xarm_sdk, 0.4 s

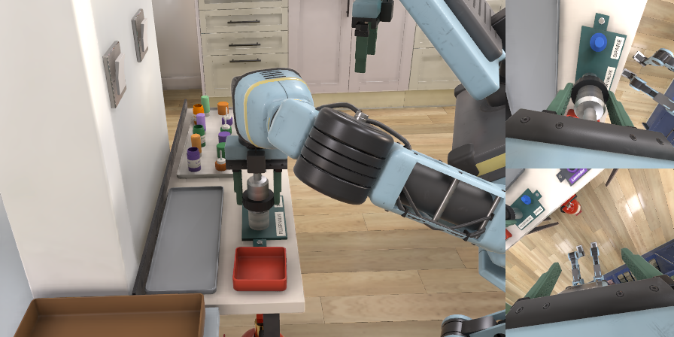R 412 -132 1131, 0 0 -100, 0 -100 0, 110. L 555 140 930, 0 0 -100, -95 -31 0, 59. Base. Camera 255 940 1477, 31 -81 -49, -94 -34 -3
right.set_servo_cartesian([412.0, -131.9, 1130.8, -179.9, 0.1, 0.0])
right.set_gripper_position(850)
left.set_servo_cartesian([555.5, 139.6, 929.8, 180.0, 0.2, -72.2])
left.set_gripper_position(457)
base.move(0.0, 0.0, 0.0)

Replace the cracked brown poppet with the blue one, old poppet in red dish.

right.set_servo_cartesian([411.7, -132.0, 1131.0, -179.9, 0.0, 0.0])
left.set_servo_cartesian([554.7, 139.5, 929.5, 179.9, 0.2, -72.7])
left.set_gripper_position(580)
base.move(-0.1, 0.1, 0.0)
